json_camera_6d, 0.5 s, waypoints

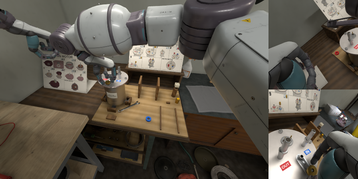R -146 -48 559, -1 77 64, 96 -17 22, 17, tips 20 32 153, 26 83 155, 9 55 88. L -413 -157 508, 0 77 64, -37 59 -71, 0, tips 24 -50 133, 30 -64 135, 9 -56 79. Base. Head 11 40. Camera 575, 0 -77 -64
{"right": {"position": [-0.146, -0.048, 0.559], "rotation": [-0.275, -0.620, 0.734, 0.961, -0.171, 0.216], "gripper": 0.017, "thumb": [0.020, 0.032, 0.153], "index": [0.026, 0.083, 0.155], "middle": [0.009, 0.055, 0.088]}, "left": {"position": [-0.413, -0.157, 0.508], "rotation": [0.928, 0.240, -0.285, -0.373, 0.595, -0.712], "gripper": 0.000, "thumb": [0.024, -0.050, 0.133], "index": [0.030, -0.064, 0.135], "middle": [0.009, -0.056, 0.079]}, "base": [0.000, 0.000, 0.000], "head": [0.189, 0.694]}

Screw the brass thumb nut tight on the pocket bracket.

{"right": {"position": [-0.146, -0.048, 0.558], "rotation": [-0.275, -0.620, 0.735, 0.961, -0.171, 0.216], "gripper": 0.000, "thumb": [0.008, 0.049, 0.152], "index": [0.037, 0.066, 0.153], "middle": [0.009, 0.055, 0.088]}, "left": {"position": [-0.413, -0.157, 0.508], "rotation": [0.928, 0.240, -0.285, -0.373, 0.595, -0.712], "gripper": 0.000, "thumb": [0.025, -0.058, 0.129], "index": [0.030, -0.056, 0.130], "middle": [0.009, -0.056, 0.079]}, "base": [0.000, 0.000, 0.000], "head": [0.188, 0.694]}
